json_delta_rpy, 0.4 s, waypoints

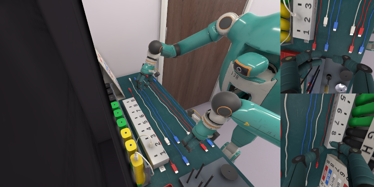R 509 -323 125, 41 7 -91, 89 19 42, 16, tips 0 -17 145, 12 16 146, -12 16 147. L 507 83 116, 13 -13 -98, -99 -3 -12, 22, tips 0 20 129, 12 -19 131, -12 -19 130. Base. Camera 808 253 633, -34 -68 -65, -88 47 -4

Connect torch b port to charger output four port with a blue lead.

{"right": {"position": {"x": -41.5, "y": -146.5, "z": -64.0}, "rotation": {"roll": -3.1, "pitch": 19.8, "yaw": -17.4}, "thumb": {"thumb_x": 0.0, "thumb_y": 0.4, "thumb_z": 0.1}, "index": {"index_x": 0.0, "index_y": 0.1, "index_z": 0.1}, "middle": {"middle_x": 0.0, "middle_y": -0.2, "middle_z": -0.3}}, "left": {"position": {"x": 16.5, "y": 8.1, "z": -72.4}, "rotation": {"roll": 6.2, "pitch": 5.9, "yaw": -6.6}, "thumb": {"thumb_x": 0.0, "thumb_y": -0.1, "thumb_z": 0.0}, "index": {"index_x": 0.0, "index_y": 0.1, "index_z": 0.1}, "middle": {"middle_x": 0.0, "middle_y": -0.4, "middle_z": 0.0}}, "base": {"forward": -0.2, "left": -0.1, "turn_left": 0.0}}
